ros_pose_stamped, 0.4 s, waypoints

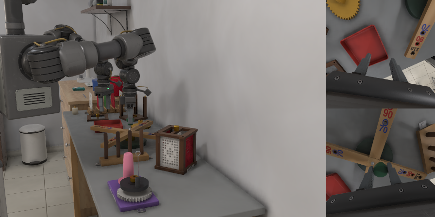R 521 -6 125, -1 -1 -100, -50 -87 1, 34. L 530 261 132, 0 0 -100, -88 -48 0, 50. Base. Camera -291 -1338 541, 59 78 -23, 80 -60 0
right_pose: {position: {x: 0.5212, y: -0.0060, z: 0.1251}, orientation: {x: 0.966, y: -0.258, z: -0.003, w: 0.003}}
right_gripper: {position: 0.0342}
left_pose: {position: {x: 0.5301, y: 0.2613, z: 0.1316}, orientation: {x: -0.859, y: 0.512, z: -0.002, w: 0.000}}
left_gripper: {position: 0.0505}
base: {forward: 0.0000, left: 0.0000, turn_left: 0.000}

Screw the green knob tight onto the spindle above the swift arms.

right_pose: {position: {x: 0.5343, y: 0.0194, z: 0.1118}, orientation: {x: 0.956, y: -0.294, z: -0.002, w: 0.000}}
right_gripper: {position: 0.0243}
left_pose: {position: {x: 0.5299, y: 0.2608, z: 0.1317}, orientation: {x: -0.859, y: 0.512, z: -0.002, w: 0.001}}
base: {forward: 0.0001, left: 0.0000, turn_left: 0.000}
